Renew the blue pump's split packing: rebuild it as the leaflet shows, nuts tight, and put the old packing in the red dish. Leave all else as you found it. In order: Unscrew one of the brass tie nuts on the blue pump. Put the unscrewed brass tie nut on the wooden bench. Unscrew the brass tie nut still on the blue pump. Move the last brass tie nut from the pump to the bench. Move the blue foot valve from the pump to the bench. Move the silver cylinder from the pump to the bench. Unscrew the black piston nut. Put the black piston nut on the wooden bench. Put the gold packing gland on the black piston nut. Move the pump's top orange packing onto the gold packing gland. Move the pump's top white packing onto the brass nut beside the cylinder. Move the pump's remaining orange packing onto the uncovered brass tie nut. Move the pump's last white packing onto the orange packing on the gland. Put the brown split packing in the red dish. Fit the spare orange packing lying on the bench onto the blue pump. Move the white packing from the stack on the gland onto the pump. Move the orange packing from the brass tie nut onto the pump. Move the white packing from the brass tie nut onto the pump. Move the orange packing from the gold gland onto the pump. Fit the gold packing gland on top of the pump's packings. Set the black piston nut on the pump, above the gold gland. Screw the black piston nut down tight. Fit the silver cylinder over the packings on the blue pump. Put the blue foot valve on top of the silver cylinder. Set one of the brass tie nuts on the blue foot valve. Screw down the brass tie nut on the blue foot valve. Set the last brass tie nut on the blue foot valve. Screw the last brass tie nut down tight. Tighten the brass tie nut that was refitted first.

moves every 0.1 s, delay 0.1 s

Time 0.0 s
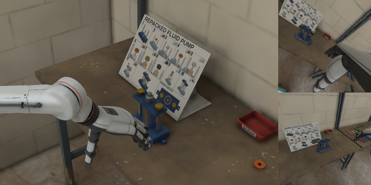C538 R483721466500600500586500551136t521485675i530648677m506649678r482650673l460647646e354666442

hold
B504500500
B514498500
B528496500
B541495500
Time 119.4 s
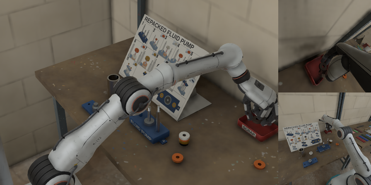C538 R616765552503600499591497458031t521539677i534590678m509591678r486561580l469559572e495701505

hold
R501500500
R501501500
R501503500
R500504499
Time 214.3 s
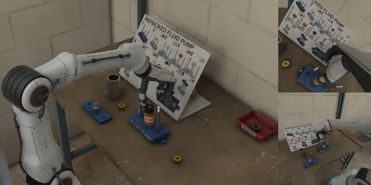C538 R518750564500600500576500565057t529523678i533601678m509601678r486557594l470556584e430661461

R515499479t491510499
R505500474500499499500
R490500476t488494501
R479501484t491487502
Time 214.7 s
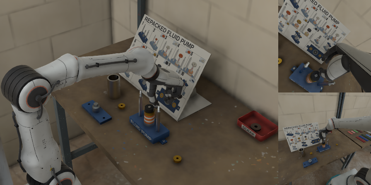C538 R523749556500600501576499565034t524546674i533601678m509601678r486557594l470556584e429661461

R474501497t496483502
R476502509t502483502
R485502520t509489502
R493501522500498500500t511498501
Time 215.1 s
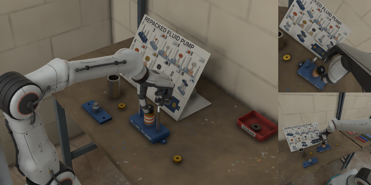C538 R514750556501600500576499566055t512525676i533601678m509601678r486557594l470556584e425662455

R491500511500491500500t510505501
R488499497500485500500t507509500
R495499483501483501500t502507500
R504500476501484501500t499505499
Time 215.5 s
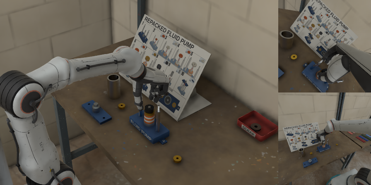C538 R510750560501600499567500574053t523527677i533601678m509601678r486557594l470556584e426662456

R506500480501483501500t498503499
R503499491500480501500
R501500498500483500500t499500500
R500500500
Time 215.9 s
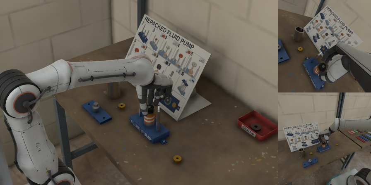C538 R512750553500600500544500590048t522532676i533601678m509601678r486557594l470556584e424662457

hold
hold
Rm500499500
Rt500505500i500495500m500495500
hold
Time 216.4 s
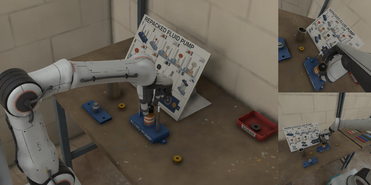C538 R512750553500600500538500593048t522532676i533601678m509600678r486557594l470556584e425662458

Rt500504500i500495500m500495500
Rt500504500i500495500m500495500
Ri500495500m500495500
Rt499504500i500495500m500495500
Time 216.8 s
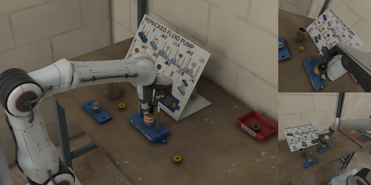C538 R512750553500600500538500592034t522538677i533593678m509593678r486557594l470556584e425662458

Rt499504500i500495500m500495500
Rt500499500i500495500m500495500
Ri500498500m500500499
Rt501513497i499495498m499494497r500500498l500500499
Rt502525493i498490496m499489495r500500496l501500496
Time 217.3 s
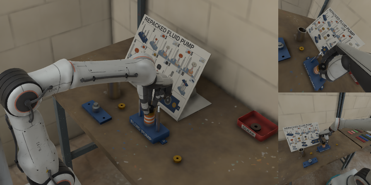C538 R512750553500600500538500592030t521538677i534588678m509589678r486557594l470556584e425662458

Rt502528492i498488496m499487495r500500496l501501496
R500499499500506500500t502521494i499490497m500490496r500500496l501501496
R500499500500515500500r500500496l501501497
R499499500500521500500t502522494m500490496r500501496l501501497
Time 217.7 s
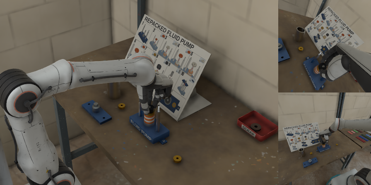C538 R512750553500600500544500590025t521541676i534587678m509588677r486557588l470557579e424662458

R499499500500522500500t502526492i497488496m499488495r500501496l500501497
R499499500500521500500t504529490i497486495m499486494r500501496l500501497
R500499500500521499500t505530490r499501496l500501497
R500499500499521499500t508529491r499501497l500501497
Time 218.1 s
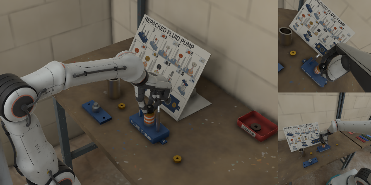C538 R511750553499600500568500574024t518542676i534587677m508588677r486558584l470558576e422662454

R500499500499522500500r499501497
R501499500500524500500
R501499500500525500500t510529491m500485494r500502499
R500499500499524500500
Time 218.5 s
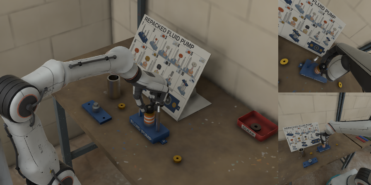C538 R512750553500600501588500547024t517542676i534586677m508588677r486559580l469559573e424662453

R500499500499515499500
R500499500499506499500
hold
Rt511530491r499501499
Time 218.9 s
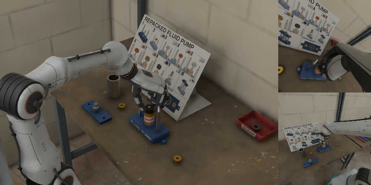C538 R512750553501600500597499526024t517542676i534586677m509588677r486560580l469559573e427662455

Rt509524493i497489496m499488495r500501499
Rt503509498i499496499m500495498
Rt500499500i500501500m500501500r500499500
Rt500499500i500501500
Rt501499500i500502500m500502500
Rt501499500i500502500m500502500
Rt501496500i500506500m500506500r500500501l500499501
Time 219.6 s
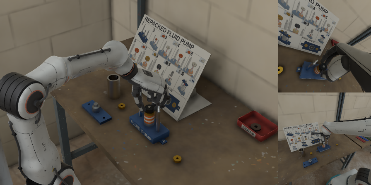C538 R512750553501600500597499526029t517539676i534589678m509590678r486560580l469559572e427662455

Rt503490500i500511500m500510500r500499506l500499504
Rt503493500r500499505l500498504
Rt502497500r500498509l501498508
R500499499500499500500t501501500i499502500
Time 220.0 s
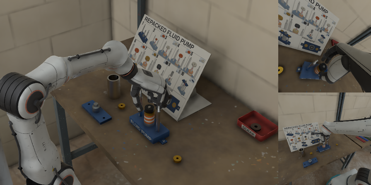C538 R512750553501600500597500525048t520531676i534600678m509601678r486559585l469557577e427662455

R500499499500490501500r500499506l500501504
R500500498500479501500l501500503
R501499498501475500500t501500500r500500502
R501498498501476500500
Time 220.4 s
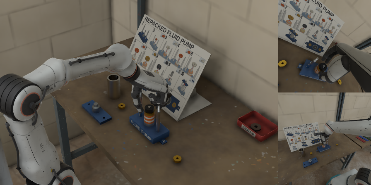C538 R512750553500600499589501545048t521532676i533601678m509601678r486557593l470556583e425662454

R501499498501478500500r500500501l500499501
R500499499501479500500
R500499499501479500500
R501499499501479500500
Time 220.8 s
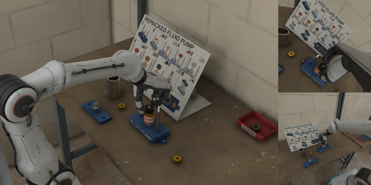C538 R511750553500600499569501572048t521532676i533601678m509601678r486557594l470555585e422662453

R501499499501479500500
R501499500501479500500
R501499500501482500500
R501499499501490501500
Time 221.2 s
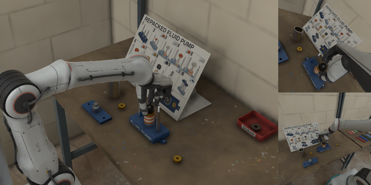C538 R512750553501600500543500590048t521532676i533601678m509601678r486557594l470555585e424662457

R500500499
R500500499500500500500
hold
hold
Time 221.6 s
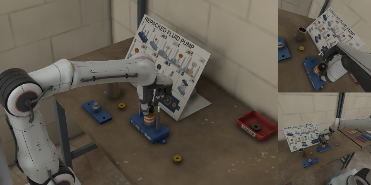C538 R512750553501600500538500593048t521532676i533601678m509601678r486557594l470555585e425662458

R500499500t500503500i500498500m500496500
Rt500504500i500497500m500495500
Rt500504500i500497500m500495500
Rt500503500i500497500m500495500
Rt500503500i500497500m500495500
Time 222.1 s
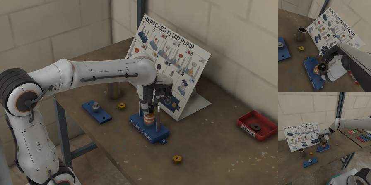C538 R512750553501600500538500593040t521536676i533598678m509596678r486557594l470555585e425662458

Rt500503500i500497500m500495500
Rt500503500i500497500m500495500
Rt500504500i500497500m500495500
Rt500498500i500497500m500495500
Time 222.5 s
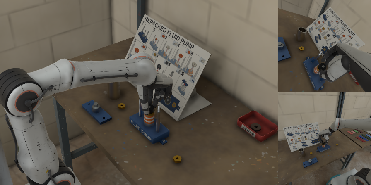C538 R512750553501600500538500593033t522538676i533594678m509590678r486557594l470555585e425662458

Ri500497501m501500500
Ri500497500m500501499
Ri500495500
Ri500495500
Rt500502500i500499500m500499500
